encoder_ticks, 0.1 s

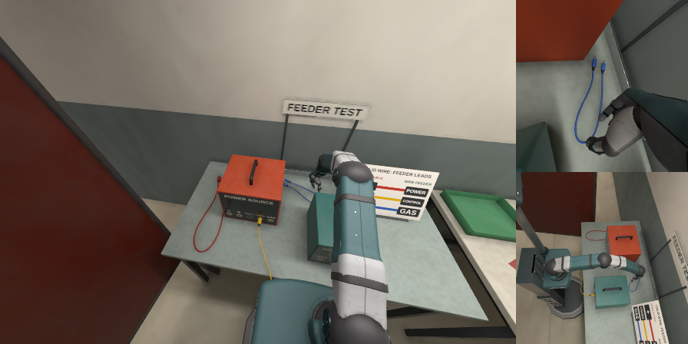R joints 2 66 64 37 -35, 697 -28 946, -32 -33 -89, 79 43 -44, 21, tips 16 21 124, 15 72 125, 6 43 74. Torso joints 797. Base. Camera 19 188 1749, 67 13 -73, 19 -98 0
2069,2802,2774,2471,1650,21,16,21,124,15,72,125,6,43,74,797,0,0,2048

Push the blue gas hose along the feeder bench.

2070,2866,2698,2485,1702,22,15,21,124,15,72,126,6,43,74,797,0,0,2048
